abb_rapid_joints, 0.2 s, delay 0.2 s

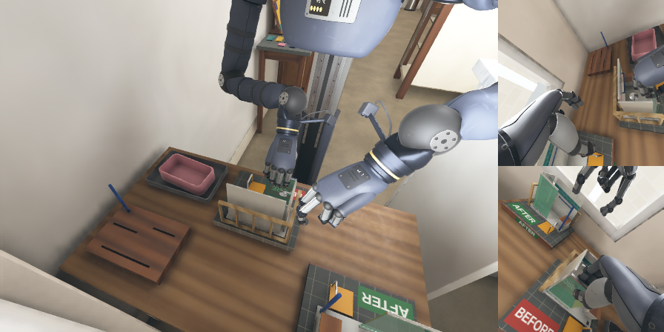R joints 10 14 -60 113 -14 -80 48, 379 25 981, 4 0 -100, 97 25 4, 0, tips 15 37 124, 21 52 125, 3 50 125, -12 49 122, -28 50 109. L joints 89 52 -115 111 64 -31 25, 498 150 1089, -1 0 -100, -68 73 0, 75, tips 15 -2 124, 24 -92 125, 7 -91 126, -10 -41 66, -21 -39 59. Torso joints 924. Base. Camera 784 135 1487, -60 -33 -73, -47 88 -1
T_ROB_R: MoveAbsJ [10.0,13.6,-59.9,113.3,-13.8,-80.0,47.8], vmax, fine, tool0;
T_ROB_R: g_MoveTo 0.0;
T_ROB_R: Set_thumb [15.3,36.7,124.2];
T_ROB_R: Set_index [21.1,52.3,124.7];
T_ROB_R: Set_middle [3.3,50.5,125.1];
T_ROB_R: Set_ring [-12.4,49.5,121.8];
T_ROB_R: Set_little [-27.6,49.6,109.0];
T_ROB_L: MoveAbsJ [89.1,52.3,-115.0,111.3,63.6,-31.4,25.2], vmax, fine, tool0;
T_ROB_L: g_MoveTo 74.8;
T_ROB_L: Set_thumb [14.6,-1.8,124.2];
T_ROB_L: Set_index [24.0,-91.7,125.4];
T_ROB_L: Set_middle [6.6,-91.4,125.6];
T_ROB_L: Set_ring [-10.3,-40.5,65.8];
T_ROB_L: Set_little [-21.3,-39.1,59.5];
Set_torso [923.6];
Set_base [0.0,0.0,0.0];

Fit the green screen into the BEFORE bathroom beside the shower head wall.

T_ROB_R: MoveAbsJ [10.7,13.0,-59.4,115.8,-13.0,-83.2,46.5], vmax, fine, tool0;
T_ROB_R: g_MoveTo 10.1;
T_ROB_R: Set_thumb [14.7,29.9,124.4];
T_ROB_R: Set_index [21.4,60.0,125.0];
T_ROB_R: Set_middle [3.4,60.1,125.4];
T_ROB_R: Set_ring [-12.4,59.1,121.8];
T_ROB_R: Set_little [-28.0,57.5,108.9];
T_ROB_L: Set_thumb [14.6,-1.7,124.2];
T_ROB_L: Set_index [24.1,-91.6,125.5];
T_ROB_L: Set_middle [6.7,-91.6,125.6];
T_ROB_L: Set_ring [-10.3,-40.6,66.0];
T_ROB_L: Set_little [-21.3,-39.6,59.0];
Set_base [-0.1,0.0,0.0];
